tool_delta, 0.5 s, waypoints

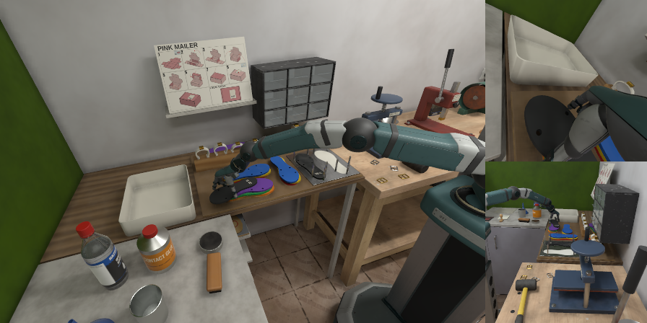R -118 628 752, -7 99 -11, -84 0 54, 69, tips 15 -10 124, 15 104 124, 6 44 74. Base. Camera 1581, -3 54 84, 100 6 0

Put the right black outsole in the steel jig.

R500500501500500500490t500507501i500494501m500500500 B500500500
